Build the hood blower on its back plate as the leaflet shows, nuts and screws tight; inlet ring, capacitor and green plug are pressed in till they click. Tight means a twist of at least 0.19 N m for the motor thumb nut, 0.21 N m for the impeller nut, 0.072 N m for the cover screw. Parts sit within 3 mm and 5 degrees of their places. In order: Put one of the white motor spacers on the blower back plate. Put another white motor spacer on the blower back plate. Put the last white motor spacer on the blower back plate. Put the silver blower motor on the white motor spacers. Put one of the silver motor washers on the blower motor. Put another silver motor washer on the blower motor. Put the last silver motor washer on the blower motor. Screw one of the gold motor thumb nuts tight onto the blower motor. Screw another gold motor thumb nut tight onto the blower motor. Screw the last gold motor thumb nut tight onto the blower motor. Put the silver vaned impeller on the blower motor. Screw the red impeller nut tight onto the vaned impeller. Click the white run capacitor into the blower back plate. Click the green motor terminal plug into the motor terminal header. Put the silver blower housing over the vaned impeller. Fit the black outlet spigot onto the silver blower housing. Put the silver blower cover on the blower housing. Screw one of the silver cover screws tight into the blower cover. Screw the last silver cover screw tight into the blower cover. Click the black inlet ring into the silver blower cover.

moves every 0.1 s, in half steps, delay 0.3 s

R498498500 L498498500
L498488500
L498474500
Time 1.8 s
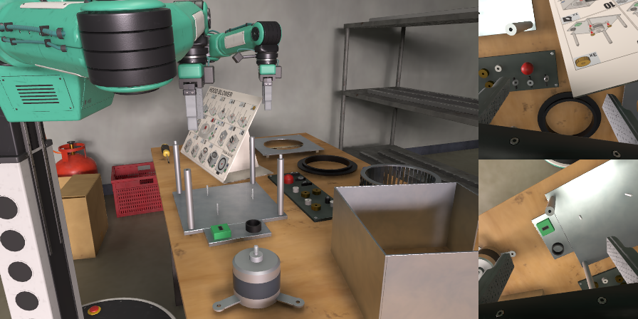C517 R471538456500600501502499600110e462495364 L518546544499600500502500600110e467500621

L498456500
L496440500
L496438500
L498450500
L498470500
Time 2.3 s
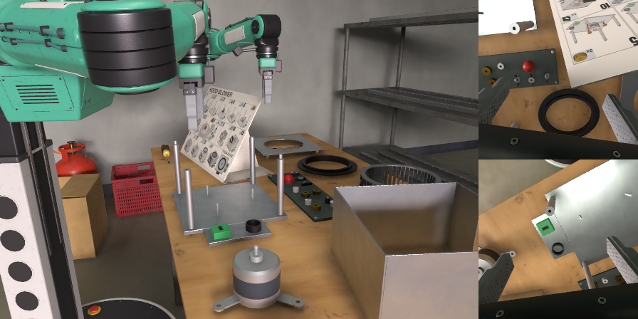C517 R471538456500600501502499600110e462495364 L518540544499600500502500600110e468498621

hold
hold
hold
hold
L496498500
L496496498
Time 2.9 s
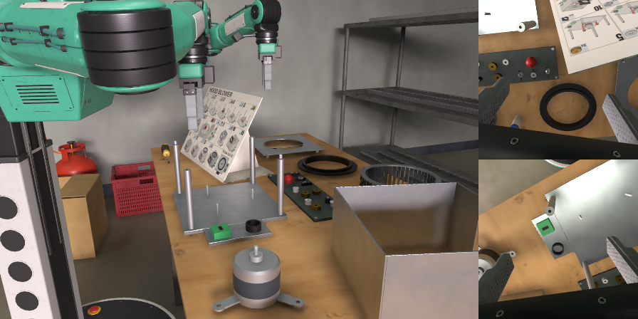C517 R471538456500600501502499600110e462495364 L518531544499600500502500600110e469494620

L496496500
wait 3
B498503505
B494510519
B487519537
B482526552
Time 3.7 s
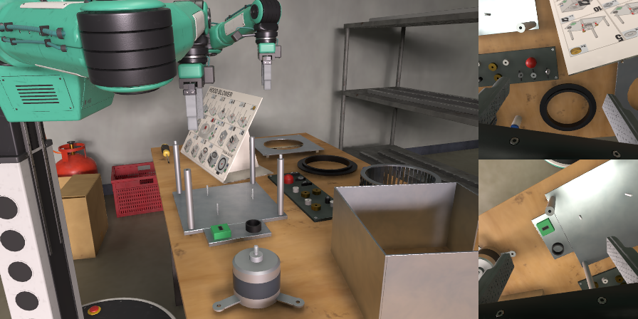C517 R471538456500600501502499600110e462495364 L518531544499600500502500600110e469494620

B478530561
B478531564
B480529559
B484523547
B489515531
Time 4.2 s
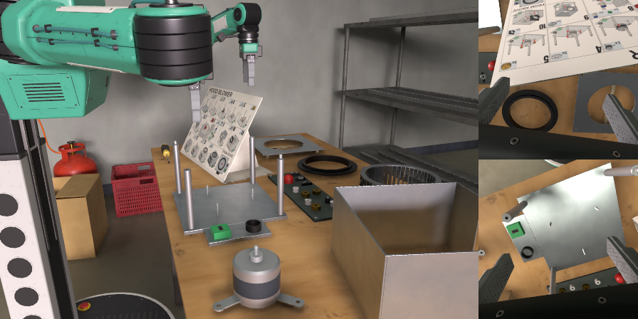C517 R468538481500600501488499599110e473494389 L502531575499600500488500599110e442494643

hold
L503498490
hold
hold
hold
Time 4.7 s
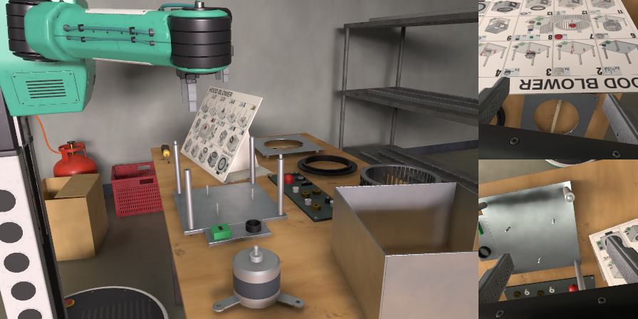C517 R461538506500600500474500596110e479495414 L481531603500600499474500596110e414494661

hold
hold
hold
R500484498500500500460 L491496485498508496500
R504474498500500500460 L480492475495516490500
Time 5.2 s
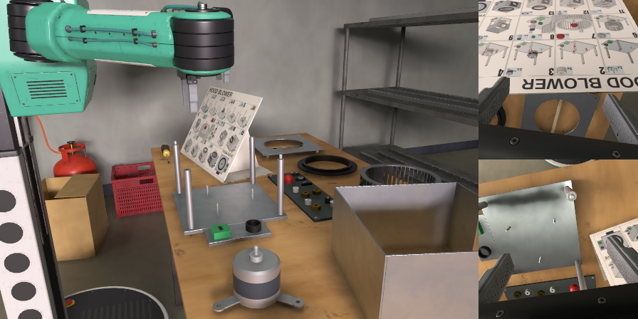C517 R462538505500600501474499596110e480495414 L482531602499600500474500597110e414494661

R528488500500500500460 L468490466493524485500
R556512500500500500460 L465488459493526483500
R580534500500500500462 L465488455493528483500
R590544498 L467488454491528483500
R592548498 L467488456491530483500
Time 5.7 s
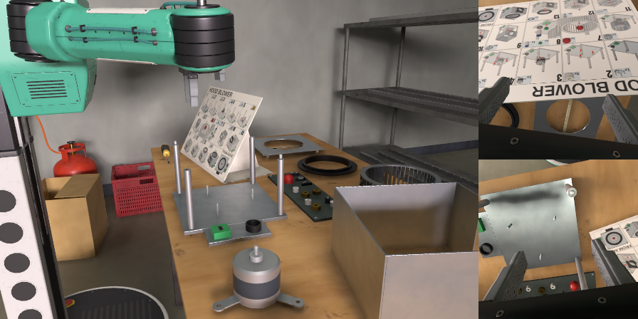C517 R465536505500600501474499596069e480493413 L479530598505600497484504599110e411495663

R594548499 L465488455491530483500
R592548500 L463488455491528483500
R592548500 L463486455491528483500
R592546500e509510521 L465486455491528483500
R594546499 L465486453491530483500
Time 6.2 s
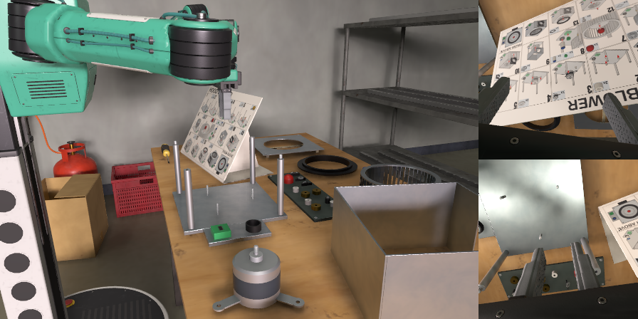C517 R488547505499600501474499597031e478499412 L470527586519597487512511599110e407496665

R596546501 L463488453491530483500
R594548501 L463488455491528483500
R594548501 L469488460493524485500
R588552500 L474490468495520488500e496500502
R574566501 L483494481496512494500
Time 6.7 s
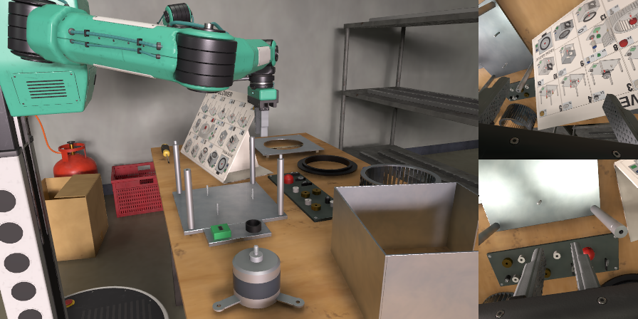C517 R513560505499600500474499597031e480502417 L461524574528592473539515591110e403499667

R556580502 L492496493498504498500
R530586500 L496498498
R510580501
R498564500
R496544500
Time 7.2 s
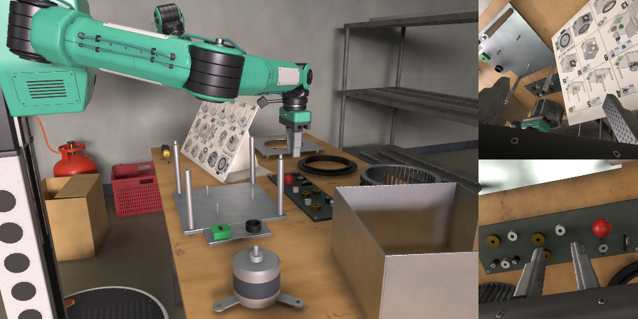C517 R534576505499600500474499597031e483509428 L456522568532588465553514584110e402499668

R498520500
R498506500
hold
hold
hold
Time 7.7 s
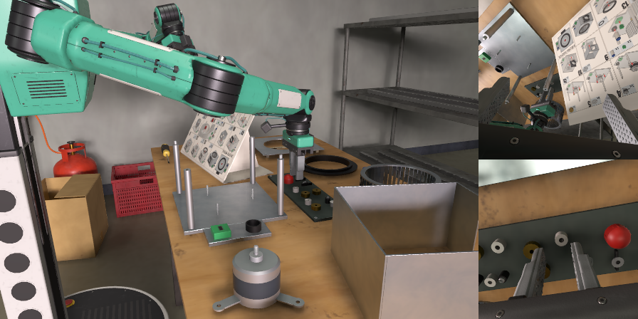C517 R536591506500600501474499597031e482515431 L456522567532588465553514584110e402499668

hold
R498496500
R496496500
R496496500
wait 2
R498510502498500500500
R498524504
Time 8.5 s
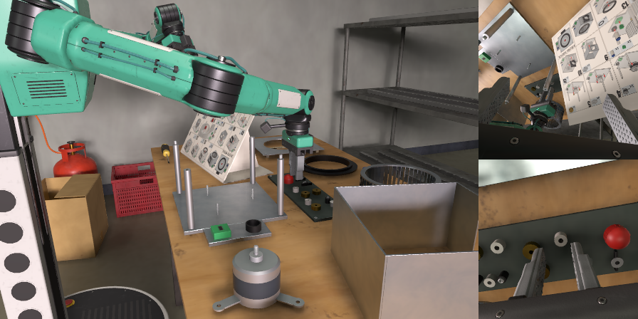C517 R536591506500600501474499596031e482515431 L456522567532588465553514584110e402499668

R498536504
R500540504
R500536502
R498526500
R498512500
R498502498
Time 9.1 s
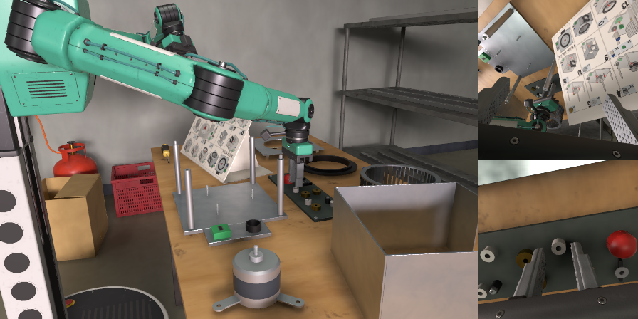C517 R536598507500600500474500596031e482518434 L456522568532588465553514584110e402499668

hold
hold
R498498500500500500496
hold
R498498500500500500496
hold
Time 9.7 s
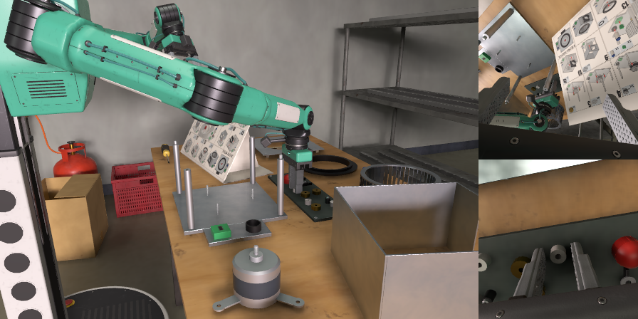C517 R536602507500600500474500596031e482520435 L456522567532588465553514584110e402499668

R498498498500500500496
hold
R498498500500500500496
hold
hold
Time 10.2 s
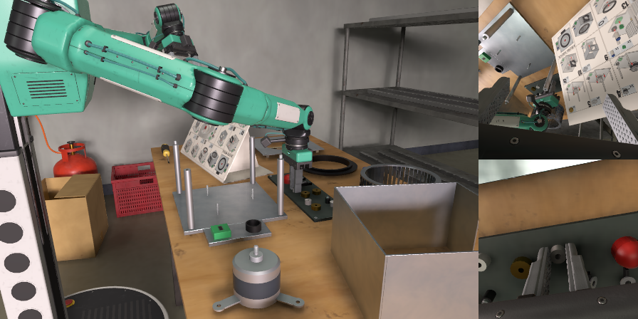C517 R536602507500600500474500596018e482520435 L456522567532588465553514584110e402499668

hold
R498482498500500498496
R492468493
R467462480
R440470464
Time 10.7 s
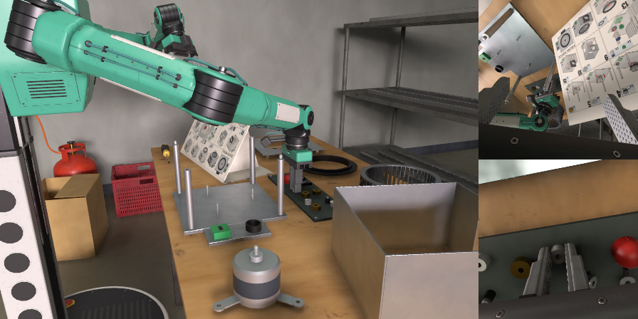C517 R536602507500600500474500596017e482520435 L456522568532588465553514584110e402499668

R419474450
R408476441
R404478439
R404480441
R404478441
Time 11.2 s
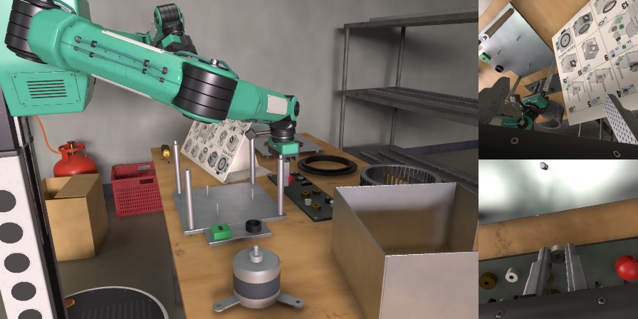C517 R523593499501600500474501596017e479516422 L456522567532588465553514584110e402499668

R406478441
R406478441
R406478443
R412480446
R423484452
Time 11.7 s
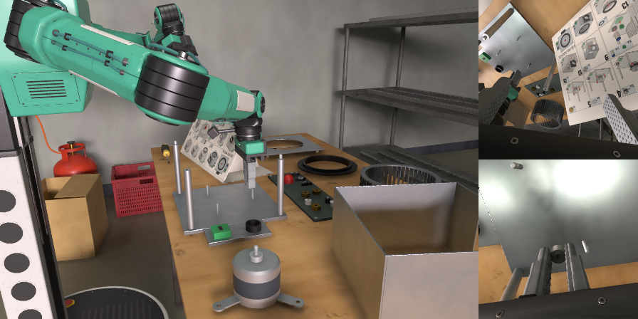C517 R499588483501600500474500596017e467512400 L456522567532588465553514584110e402499668

R444496468
R467508482500500502500
R486510493
R496504498
hold
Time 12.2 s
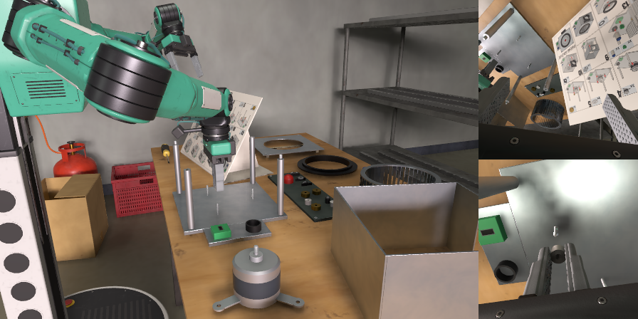C517 R480585471500600500474500596017e455507385 L456522567532588465553514584110e402499668

hold
R498512500
R498526500502500500500
R498534500
R498532500502500500500
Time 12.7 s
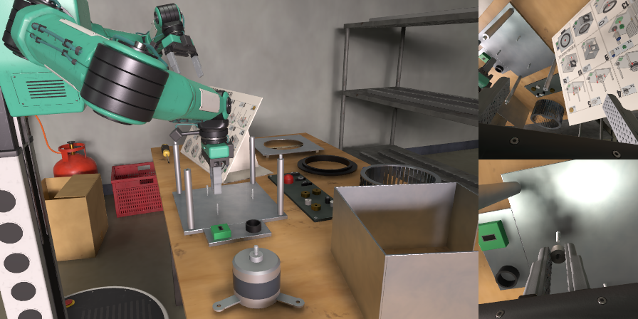C517 R479586471500600500474500596017e454508384 L456522567532588465553514584110e402499667

R498528500
R496526500
R498524500
R498524500e507506509
R498524500
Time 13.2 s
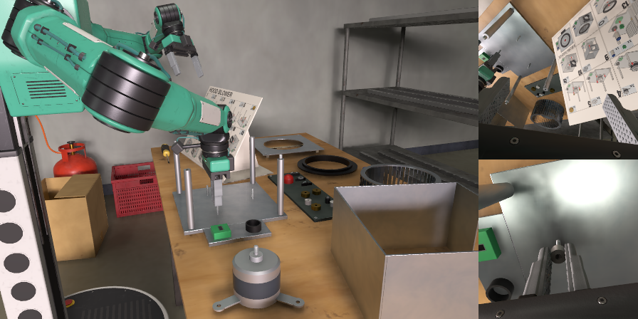C517 R479594471499600501474499596017e454511385 L456522567532588465553514584110e402499667

R498520500
R498512500
hold
hold
hold
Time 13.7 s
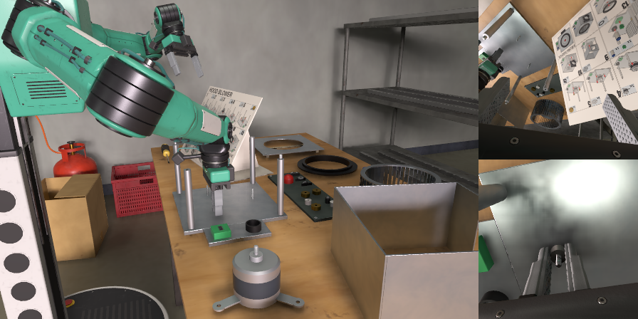C517 R479601471499600501474499597017e455513386 L456522567532588465553514584110e402499667

R498498500500500500511
hold
hold
hold
hold
hold
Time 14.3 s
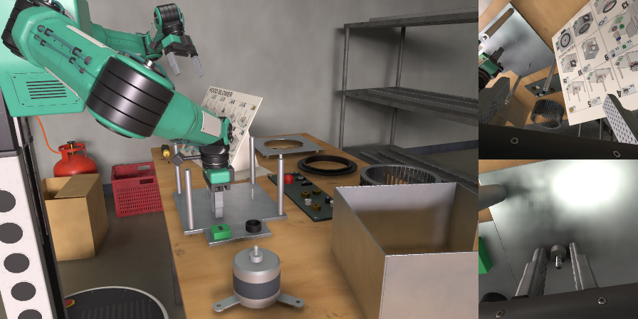C517 R479601471499600501474499596028e455513386 L456522567532588465553514584110e402499667

R498482502500500500503
R500464502
R505442508
R513432517
R535448543
R557476568500498500500
R570494581
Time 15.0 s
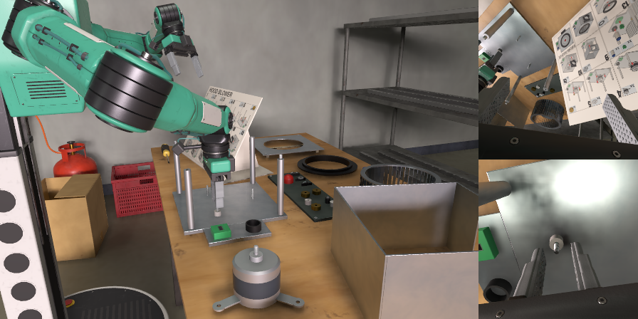C517 R480593472499600501474498596031e455511385 L456522567532588465553514584110e402499667

R572498583498498500500
R575500579500498498500
R577500572500496498500e552508584
R584502562
R590502554500496498500
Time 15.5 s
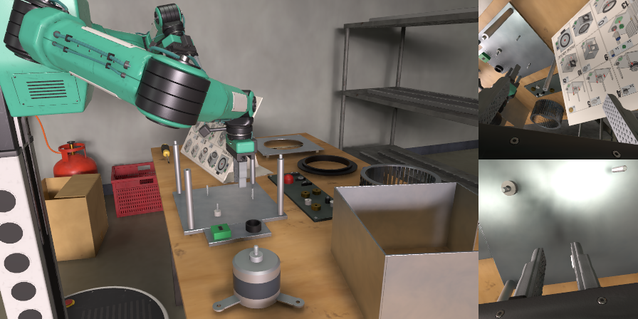C517 R496588490499600501472499596031e467513400 L457522567532588465553514584110e402499667

R598504533500496498500
R602504505500496498500
R594504469500496498500
R582502440500496498500
R563502424500496498500
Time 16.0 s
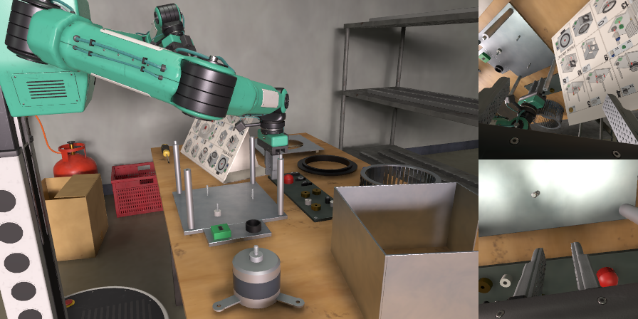C517 R520589504499600500469500595031e479515420 L456522568532588465553514584110e402499667

R546502423
R528502438
R519500457500498500500
R510500479
R503498492
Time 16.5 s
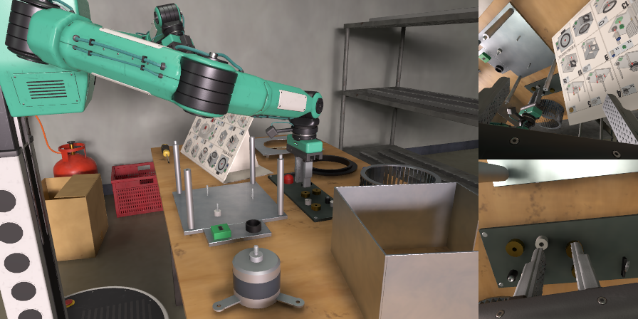C517 R539591488500600500466500594031e479513420 L456522567532588465553514584110e402499668

hold
hold
R498512500
R498526500
R496538500
R498540498498502498500
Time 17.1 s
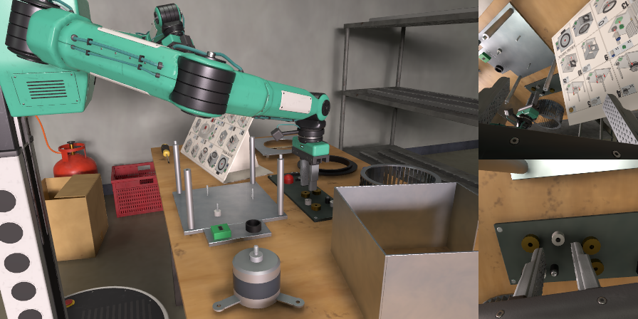C517 R541591484500600500465500594031e478513418 L456522567532588465553514584110e402499668

R498536500
R498526500
R498512500
hold
R498498500
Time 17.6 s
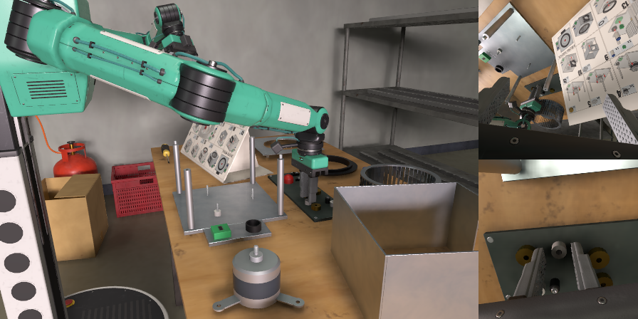C517 R540600484500600499466501594031e478517420 L456522567532588465553514584110e402499667

hold
R498498500500500500496
hold
R498498500500500500496
hold
R498498500500500500496
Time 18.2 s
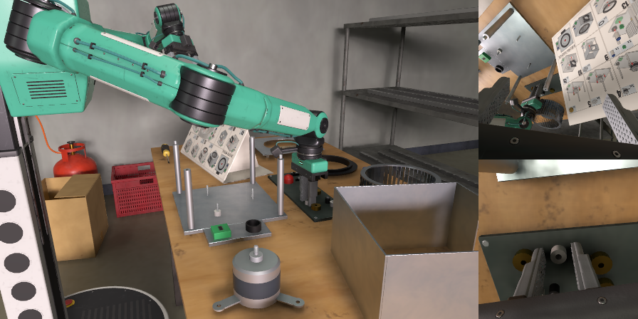C517 R541602484500600499466501594028e478518421 L456522567532588465553514584110e402499667

hold
R498498500500500500496
hold
R498498500500500498496
hold
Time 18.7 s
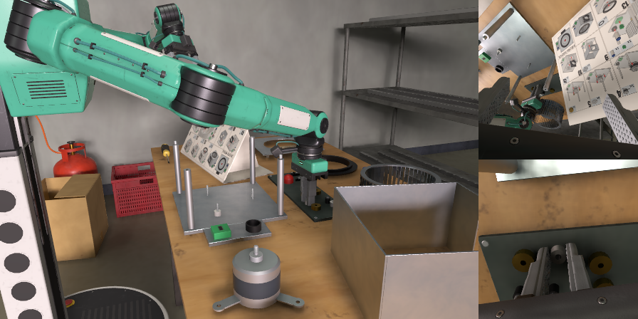C517 R541602484500600499466501594020e478518421 L456522567532588465553514584110e402499668

hold
hold
R498480500
R496462500
R492438501
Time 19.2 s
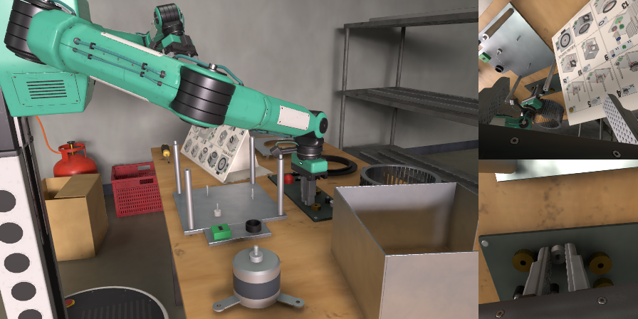C517 R541602484501600499466501594017e478518421 L456522567532588465553514584110e402499668

R477426506502498502500
R445438514
R412462524500496500500
R394484529
R390492530500496502500
